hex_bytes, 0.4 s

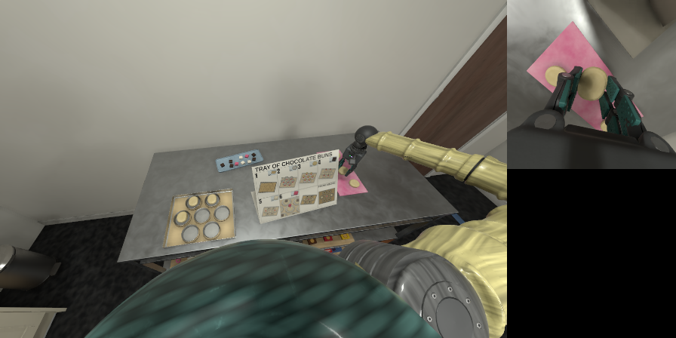R 486 712 588, -1 100 1, -67 -1 74, 42. Base. Head -20 50. Camera 1627, -1 77 64, 100 1 0

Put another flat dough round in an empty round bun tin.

5D7D357C2816805675A0D800800800800800
